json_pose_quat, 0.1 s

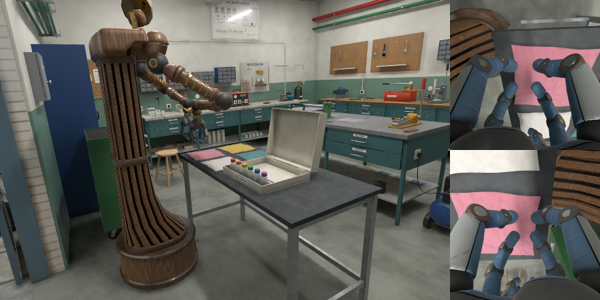R 392 -49 138, 0 -1 -100, -67 74 -1, 36, tips 0 -29 178, 27 0 177, 0 27 177, -27 0 177. L 404 162 138, 0 0 -100, 74 67 0, 44, tips 0 32 179, 31 0 179, 0 -32 179, -31 0 179. Base. Camera -396 -1877 590, 47 85 -26, 87 -49 -5
{"right": {"position": [0.392, -0.049, 0.138], "rotation": [0.001, 0.357, -0.934, 0.004], "gripper": 0.036, "thumb": [0.000, -0.029, 0.178], "index": [0.027, 0.000, 0.177], "middle": [0.000, 0.027, 0.177], "ring": [-0.027, 0.000, 0.177]}, "left": {"position": [0.404, 0.162, 0.138], "rotation": [0.001, -0.405, -0.914, 0.000], "gripper": 0.044, "thumb": [0.000, 0.032, 0.179], "index": [0.031, 0.000, 0.179], "middle": [0.000, -0.032, 0.179], "ring": [-0.031, 0.000, 0.179]}, "base": [0.000, 0.000, 0.000]}

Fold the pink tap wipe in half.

{"right": {"position": [0.383, -0.043, 0.106], "rotation": [-0.001, 0.352, -0.936, 0.000], "gripper": 0.044, "thumb": [0.000, -0.032, 0.179], "index": [0.032, 0.000, 0.179], "middle": [0.000, 0.032, 0.179], "ring": [-0.032, 0.000, 0.179]}, "left": {"position": [0.397, 0.157, 0.105], "rotation": [-0.002, -0.410, -0.912, 0.000], "ring": [-0.032, 0.000, 0.179]}}
